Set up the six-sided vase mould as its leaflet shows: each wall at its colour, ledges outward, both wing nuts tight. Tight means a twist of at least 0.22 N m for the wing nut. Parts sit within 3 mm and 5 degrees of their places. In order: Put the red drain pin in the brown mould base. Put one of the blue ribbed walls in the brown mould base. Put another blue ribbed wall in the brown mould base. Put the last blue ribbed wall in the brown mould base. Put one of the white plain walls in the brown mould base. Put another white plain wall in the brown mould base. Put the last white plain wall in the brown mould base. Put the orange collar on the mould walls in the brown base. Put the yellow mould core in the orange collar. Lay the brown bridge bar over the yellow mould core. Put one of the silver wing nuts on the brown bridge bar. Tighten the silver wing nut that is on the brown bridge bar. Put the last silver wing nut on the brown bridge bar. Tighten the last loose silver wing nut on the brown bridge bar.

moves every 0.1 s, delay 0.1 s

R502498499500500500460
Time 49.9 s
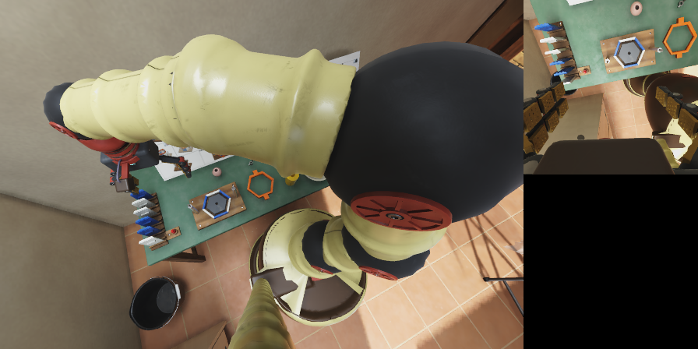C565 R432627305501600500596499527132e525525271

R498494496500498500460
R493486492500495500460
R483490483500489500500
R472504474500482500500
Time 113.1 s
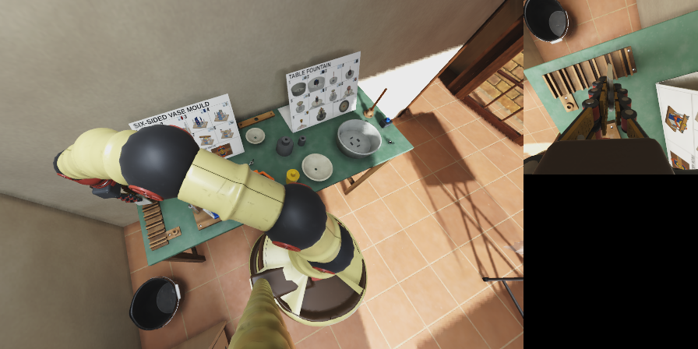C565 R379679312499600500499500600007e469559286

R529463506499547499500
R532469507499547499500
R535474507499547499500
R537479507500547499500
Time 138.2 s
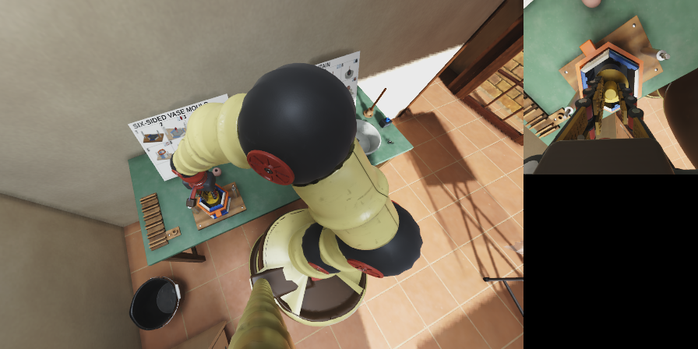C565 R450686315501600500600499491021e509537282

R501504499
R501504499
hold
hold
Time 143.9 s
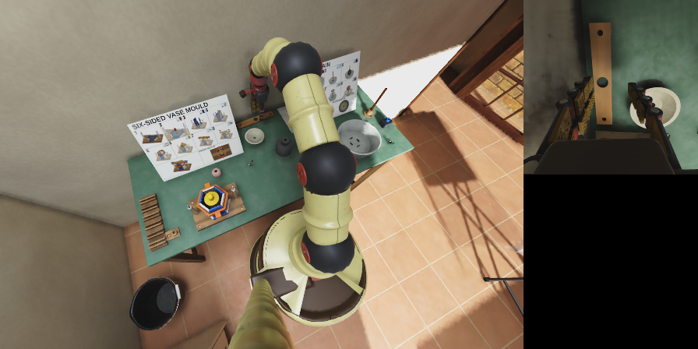C565 R495707435498600503545504411056e519576350

R501512500502501500500
R501504498
hold
hold
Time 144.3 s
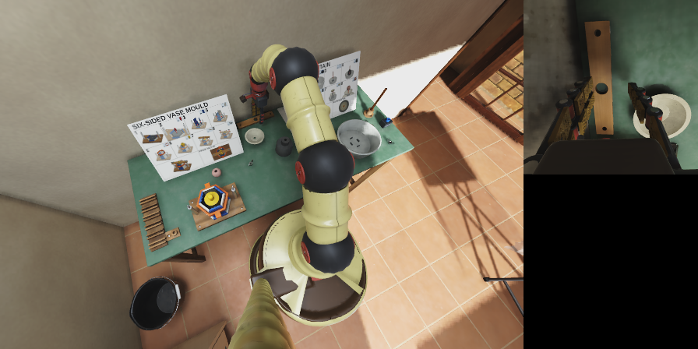C565 R495711435498600505544505411056e519577351

hold
R497502501
R493504503500501501500
R492507503
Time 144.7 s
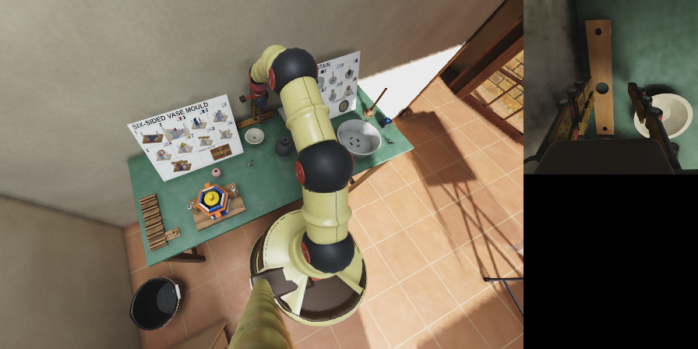C565 R493712436498600505544505410056e518579351

R494507503
R497508501500500500500
R499506501
R501507499
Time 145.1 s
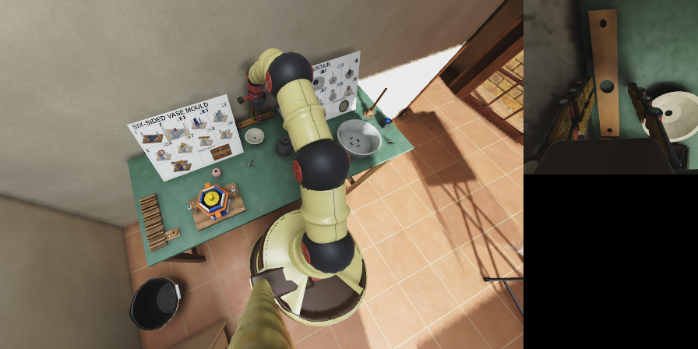C565 R491716437498600504544505410056e517582353

R502508499
hold
hold
R501498499
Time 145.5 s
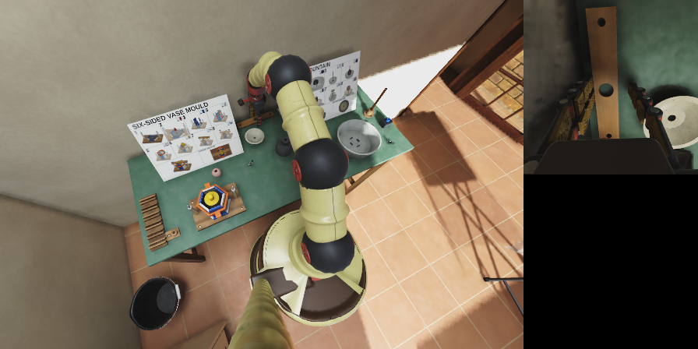C565 R491718437498600505544505410056e517584353

hold
hold
R501498499
R501498499500500500469
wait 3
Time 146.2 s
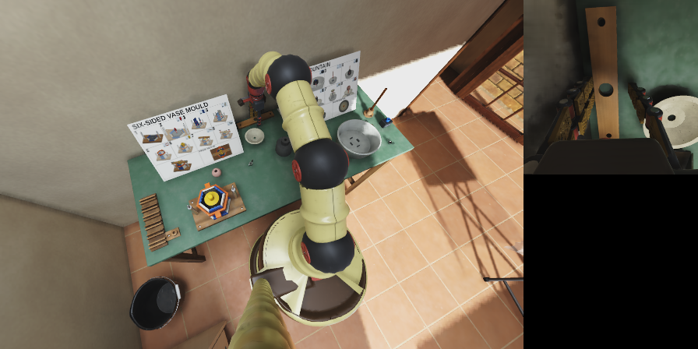C565 R491718436498600505544505410053e517583354

hold
hold
hold
hold
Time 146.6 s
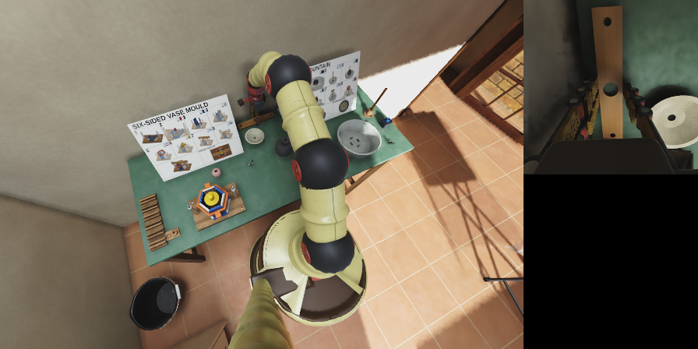C565 R491718436498600505544505410038e517583354

hold
hold
R502483498
R503468496
R507451490
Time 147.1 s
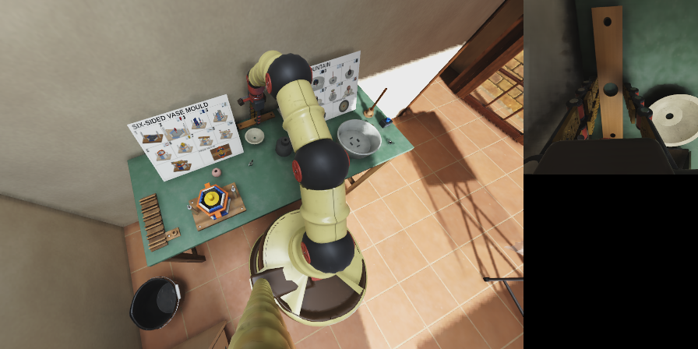C566 R492713436498600505544505410038e517579351

R513448480
R519449472
R524456464
R526464459
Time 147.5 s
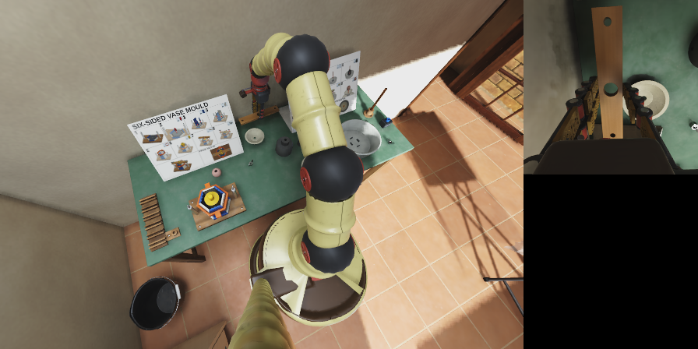C565 R498694426497600506544506410038e522562340

R528468456
R529473453
R529477451
R527481448
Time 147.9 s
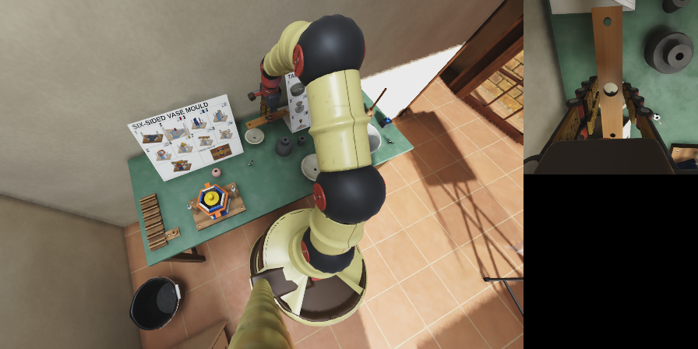C565 R509684408497600506544506410038e529548325

R526483447499501499500
R524485446
R521487444
R517488443
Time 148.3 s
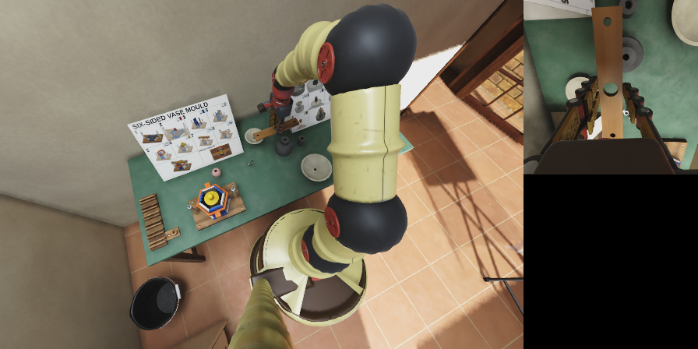C565 R518678388498600506543506410038e534538307

R512490441
R504492441
R495494441
R484496443
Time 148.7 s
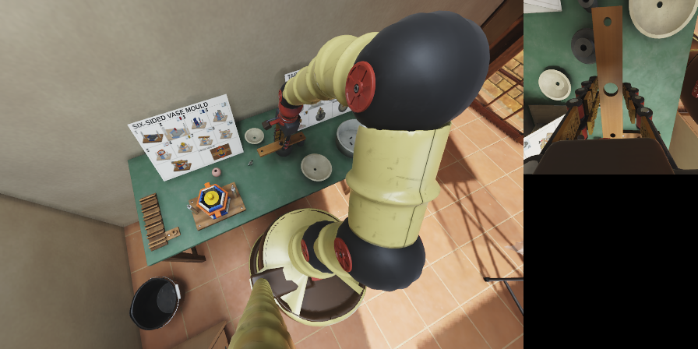C565 R520675365498600506543506410038e537532289

R474497446
R464498452
R457498458
R451499464
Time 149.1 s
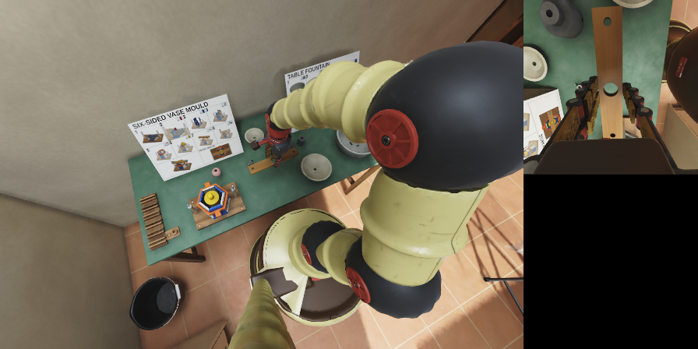C565 R510675348499600506543506410038e537530279

R448499468
R445499472
R444498475499501502500
R443498478
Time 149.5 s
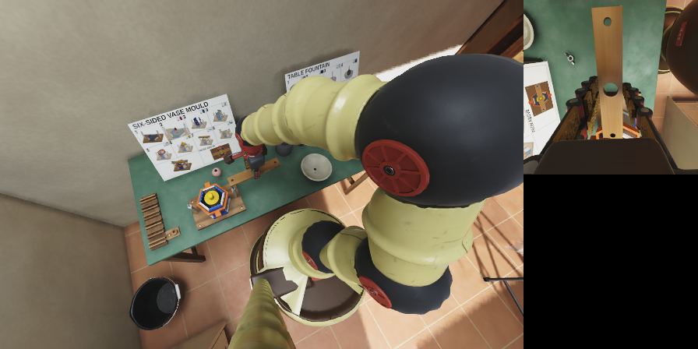C565 R487675335500600506543505410038e533529276

R442498480
R441498481
R441499482
R443499483499500502500
